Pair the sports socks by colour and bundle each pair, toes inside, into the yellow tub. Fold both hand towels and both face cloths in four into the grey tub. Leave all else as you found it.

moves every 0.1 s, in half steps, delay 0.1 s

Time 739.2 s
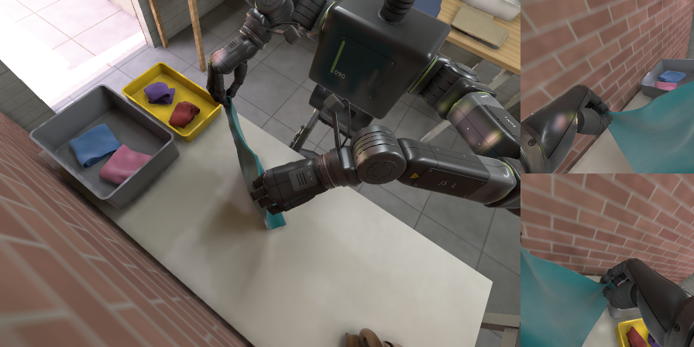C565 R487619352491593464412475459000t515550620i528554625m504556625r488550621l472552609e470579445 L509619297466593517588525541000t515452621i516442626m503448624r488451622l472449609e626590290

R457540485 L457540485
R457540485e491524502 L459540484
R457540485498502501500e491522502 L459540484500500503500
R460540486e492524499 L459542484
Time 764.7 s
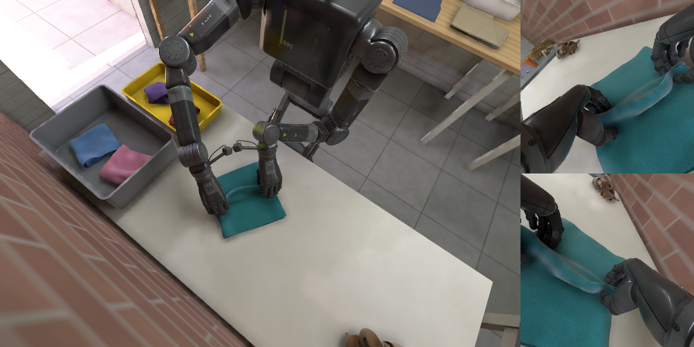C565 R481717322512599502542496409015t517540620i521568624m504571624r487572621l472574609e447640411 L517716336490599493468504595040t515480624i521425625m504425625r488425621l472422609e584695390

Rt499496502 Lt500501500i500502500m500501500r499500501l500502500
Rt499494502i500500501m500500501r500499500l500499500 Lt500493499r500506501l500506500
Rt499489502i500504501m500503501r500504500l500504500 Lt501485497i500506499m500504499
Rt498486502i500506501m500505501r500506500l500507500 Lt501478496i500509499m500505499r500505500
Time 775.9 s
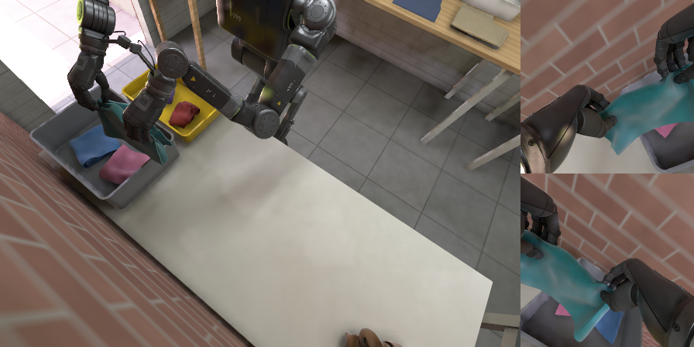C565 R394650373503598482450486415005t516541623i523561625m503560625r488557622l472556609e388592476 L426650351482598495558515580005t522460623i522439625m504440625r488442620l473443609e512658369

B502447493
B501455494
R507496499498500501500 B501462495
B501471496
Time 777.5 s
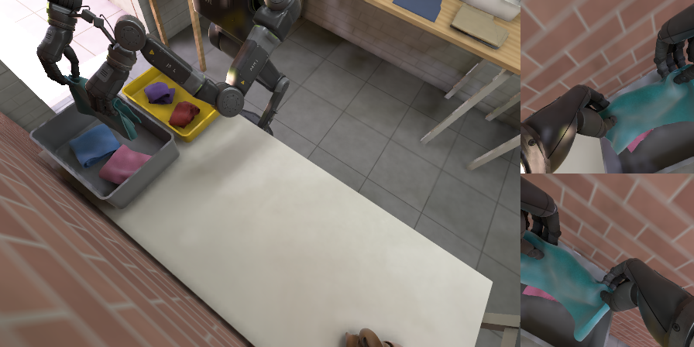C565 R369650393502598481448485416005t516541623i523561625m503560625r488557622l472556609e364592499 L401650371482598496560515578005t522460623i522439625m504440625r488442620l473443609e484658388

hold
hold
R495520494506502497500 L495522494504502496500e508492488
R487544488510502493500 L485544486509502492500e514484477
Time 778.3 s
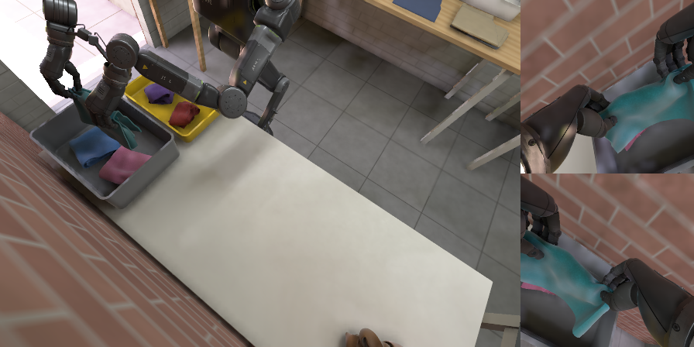C565 R366662390508599490446496416005t515541623i523561625m503560625r488557622l472556609e364596493 L397662367488599504563504578005t522460623i522439625m504441624r488442620l473443609e487655384

R495542497510502493500 L495542494509502492500
R497538497510502493500i497481493 L496540498510502493500
R500536500510502493500 L500538500510500493500
R503534503510500493500l500499500 L501534501509500492500
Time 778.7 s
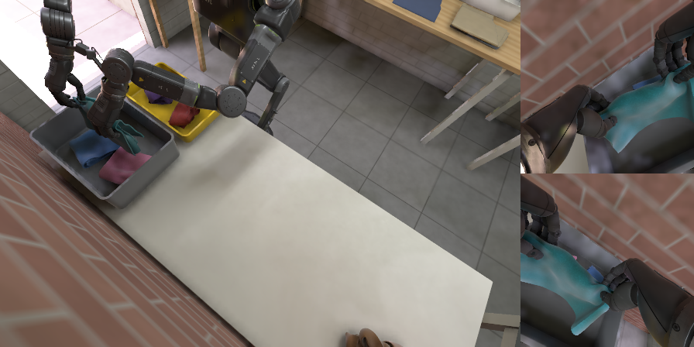C565 R364671389513599498445505417005t515540623i522560625m503560625r488557622l472556609e365600488 L395671366494599511564495577005t522460623i522440625m504441624r488442620l473443609e487654384

R505530506509500495500i499481492 L507532505509500492500
R507528507509500495500 L508530506509500492500
R508528509509500495500t504531484 L509528508509500492500
R509526508507502493500m501489496 L508524509507500493500
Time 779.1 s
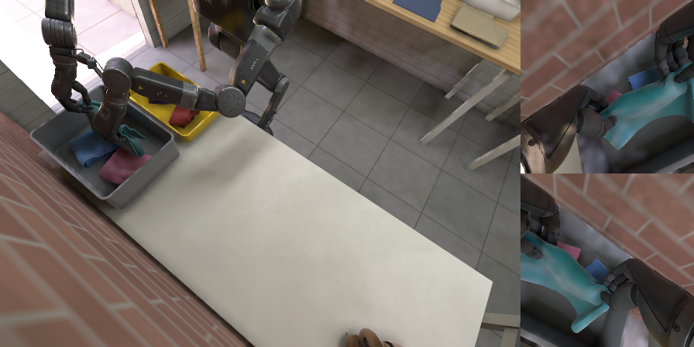C565 R365678391517598505445513417005t515540623i522559625m503559625r488556622l472555609e365604485 L396678368499598518563486577005t522460623i522440625m504441624r488442620l473443609e486656385

R507524507509502495500t504531484 L507524507506500495500
R505522506507500496500 L507522505506500495500
R504520502506500497500e505508490 L503520500504500496500
R500518497503500497500i498481492e505512485 L500518497503500497500
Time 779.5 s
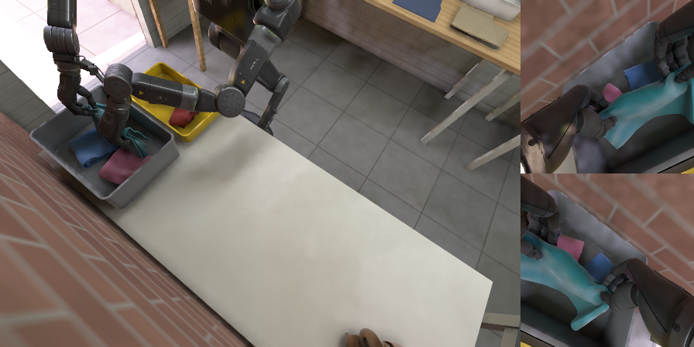C565 R366684392521597510446520418005t515539623i522559625m503559625r488556622l472555609e366607483 L397684369504597523562480576005t522460623i522440625m504441624r488442620l473443609e486657387

R496516493503500497500e507512483 L497518494503500497500
R495516491 L496516490503500497500
R492516488503500500500 L494514487
R489512485501500499500 L489512485503500500500
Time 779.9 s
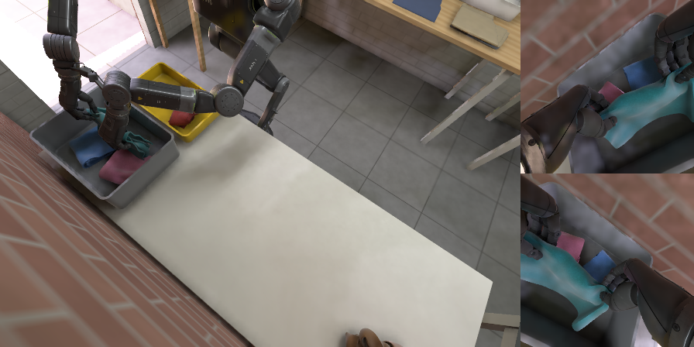C565 R365688390522597512446522419005t515539623i523559625m503559625r488556622l472555609e367610480 L396688367505597524562477575005t522460623i522440625m504441624r488442620l473443609e485657387

R488512484501500499500t504532484 L488512484
R488510484 L490508482501500499500
R495504488 L494504487
R499498496l500499500 L499500496
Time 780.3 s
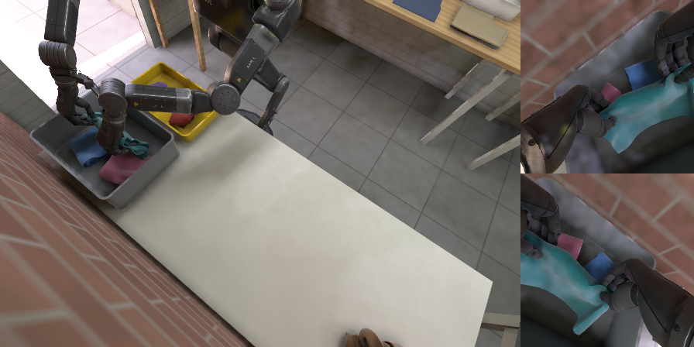C565 R363691387523596513447524419005t515539624i523559625m503559625r488556622l472555609e369613476 L394691364506596526561476575005t522460623i522440625m504441624r488442620l473443609e482655388

hold
hold
hold
hold
hold
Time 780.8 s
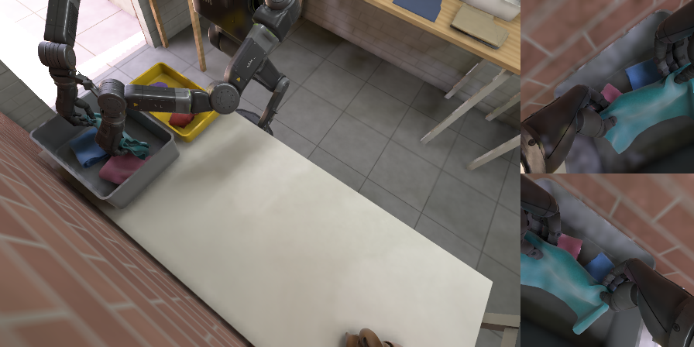C565 R362691386523597513446523419005t515539624i523559625m503559625r488556622l472554609e369614476 L394691363506596526561476575005t522460623i522440625m504441624r488442620l473443609e481655388

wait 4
R495490494 L496490493
R491484487 L489484485
R487482482 L487482482
R487486482 L488486481499500501500
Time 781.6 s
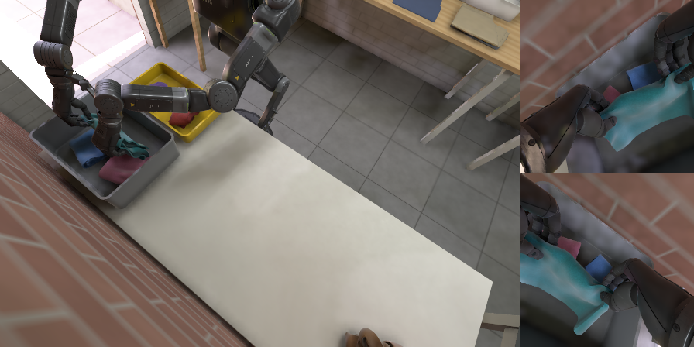C565 R361689384523596513446523419005t515539624i523559625m503559625r488556622l472554609e370614474 L392689362506596526562476575005t522460623i522440625m504441624r488442620l473443609e480653388

R487490482 L488488481
R490492482499500501500 L488490481
R487496482 L490496482499500501500
R487498482 L490498482
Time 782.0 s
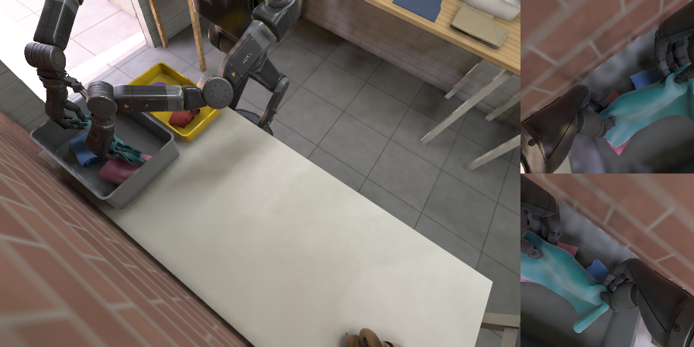C565 R358688380523597512446523419005t515539624i523559625m503559625r488556622l472554609e372615471 L389688357506597525562477575005t522460623i522440625m504441624r488442620l473443609e476649388

R487502482497500503500 L490502482499500501500
R490506482 L487504482498500504500
R488508484497502503500 L487508482
R488510484497502503500 L488512484497500503500e486474502
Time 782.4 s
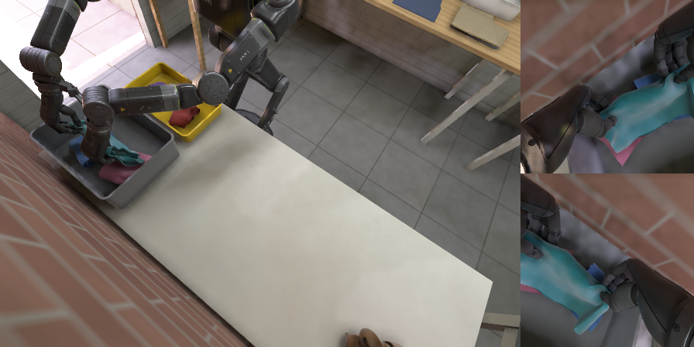C565 R355689376522597511446521418005t515539624i523559625m503559625r488556622l472554609e375618467 L386689353504597524562479575005t522460623i522440625m504441624r488442620l473443609e473645389

R488514484496500504500 L489514485496500504500e486476499
R491516484 L491516484e490476504
R495512491497500503500 L496510490497500503500
hold
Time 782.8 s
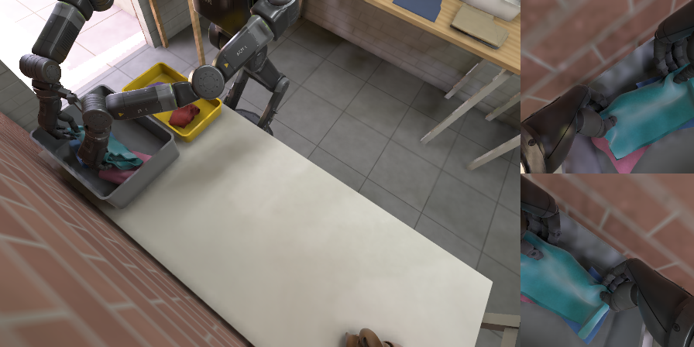C565 R352692372521597509446519418005t515539623i523559625m503559625r488556622l472554609e380622462 L383692350502598522563482576005t522460623i522440625m504441624r488442620l473443609e471641389

hold
hold
hold
R503496503
hold
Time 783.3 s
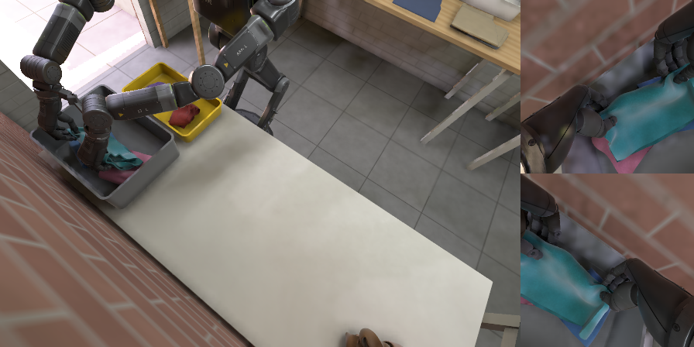C565 R352693372520598508446518418005t516540623i523559625m503559625r488556622l472554609e380623462 L383692349502598521563482576005t522460623i522440625m504441624r488442620l473443609e471641389

R500502500499500501500 L500502500499500501500
R496512493496500504500 L496512493496500504500
R493520490494500505500 L493520490494500505500e493492504
R493522490493500507500 L495522488494500505500e494492503
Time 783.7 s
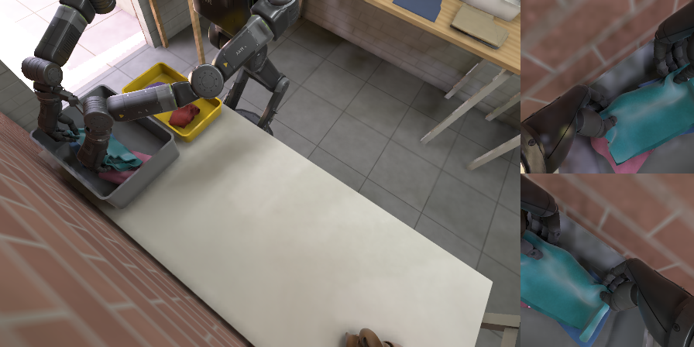C565 R351695371518598506445515418005t516540623i523559625m503559625r488556622l472554609e381624461 L382695348500598519563485576005t522460623i522440625m504441624r488442620l473443609e470641390

R496520493494500505500 L496520490494500505500e494496505
R497520494494502505500 L497518494494500505500e494500508
R499518496493500504500 L499518496494500505500t498470485e495502507
R500518500494500503500m501489495 L500518497496500504500e498502507
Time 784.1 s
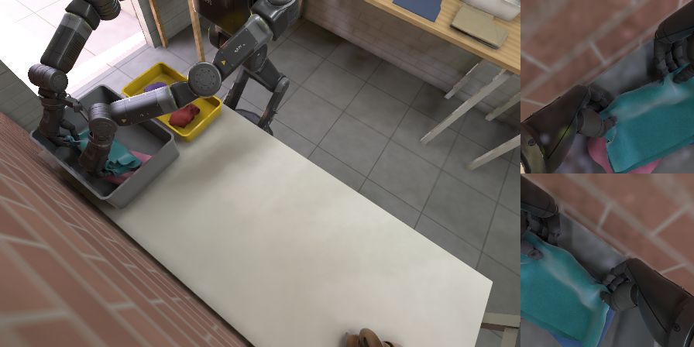C565 R349699369515599501445510417004t516540623i523559626m503559626r488556622l472554609e383628459 L380699346497599515563490577005t522460623i522440625m504441624r488442620l473443609e470640390

R501516501496500504500 L503518500496500504500i498519493e497506503
R501516501 L501516501m500509497l499501500e500502506
R501514501497500503500 L503514500497500503500e497502505
R504516502i497480492 L503516500497500503500t498470484l500501500e495502507
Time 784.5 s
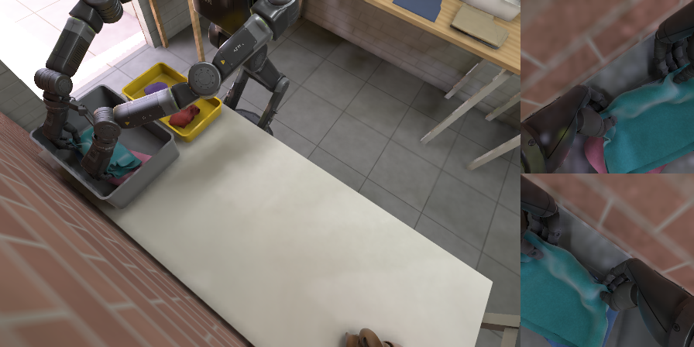C565 R349704368513599499445507417004t516540623i523560626m503559626r488556622l472554609e384631459 L380704345495599512564494577005t522460623i523439625m504441625r488442620l472443609e470641390

R501508501497502503500 L504510502i497520492m500510496
hold
R503500503 L504500502
R501498504500500500500
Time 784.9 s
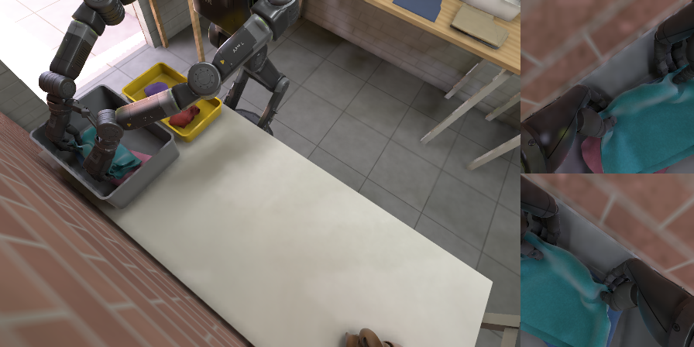C565 R349706368513599497444505417004t515540623i520560626m503559626r488556622l472554609e384633459 L380705345494599511564495577004t521460623i519439625m503442625r488442620l473444609e470642391

hold
hold
hold
hold
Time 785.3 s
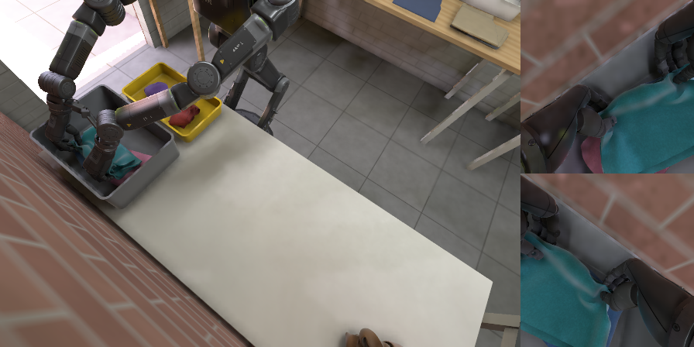C565 R349706368513599497445505417004t515540623i520560626m503559626r488556622l472554609e385633459 L380706345494599511564495577004t521460623i519439625m503442625r488442620l473444609e469642391

R501498501499500501500t504529486i500481493r500496498 L503498500499498501500t499472486i501519493m501508496r500501500
R500498500497500503500t502516494i500488496m501494498r500499499l500503500 L503498497497498503500t497486494i502512496m501504498r500499501l500497500
R499496499496500504500t500499499i500498498m501500499r500504500l501506500 L503498497496500504500t495502500i502503499m501499500r500497501l500493500
R499496499496500504500t500495501i499499500m501500500l501506500 L502496496496500504500t494507501i501501500m501498500e506498495
R499496499493500504500t499489500i500505499m501506499r500508500l500509500 L502496496494500505500t492511501i500496500m500494500r500493501l500492500e505496490
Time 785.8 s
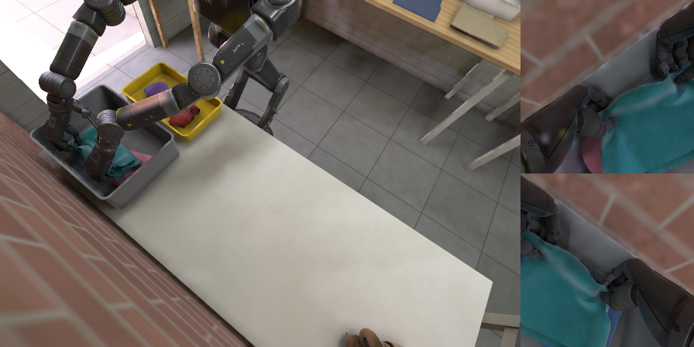C565 R348706367511599496445503417007t516538624i521560626m503560626r487558622l472557609e384633459 L379706344492599509563498577007t522462624i521439626m504440626r488441621l473441609e470643391

R499496499493500504500t499494500i500502499m501502499r500504500l500505500 L499494496494500505500t492507500i500499499m500497499r500497500l500497500e504500496
R497496500494500505500t499490500i500507499m500507500r500507500l500508500 L500496497494500505500t494510499i500494499m500493499r500494500l500493500e506504497
R500496497494500505500t499494500i500503500m500502500r500502500l500504500 L500496497494500505500t496505500i500497500m500498500r500498500l500498500
R497494497491500505500t499491500i500505500m500505500r500505500l500506500 L502494496493500507500t497508499i500495500m500496500r500495500l500494500
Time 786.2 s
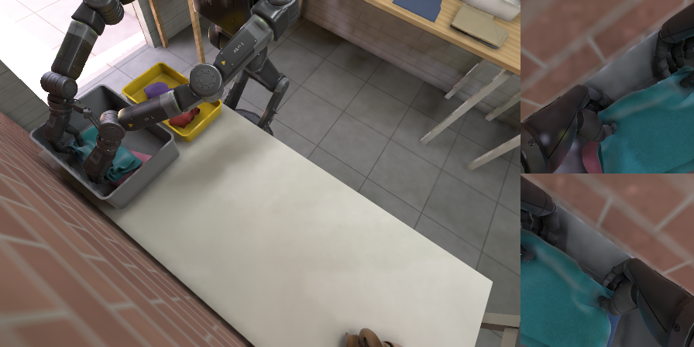C565 R347706366509599491445498417021t515529624i521564625m504564625r487565622l473566609e383633461 L379706343489599505563503577022t514472624i521435625m504435625r488435621l473434609e472643389

R497492497490500507500m500503500r500503500 L502494496493500507500t499507500i500497500m500497500r500495500
R496490498491500508500t499494500i500503500m500504500r500503500l500504500 L500492494491500508500m500497500l500496500
R497488497490500507500t499495500i500503501m500503500r500503500l500503500 L499488493491500508500t500504500i500498500m500497500r500497500l500497500
R499486499490500507500t500501500e491486505 L502488496491500508500t501502500
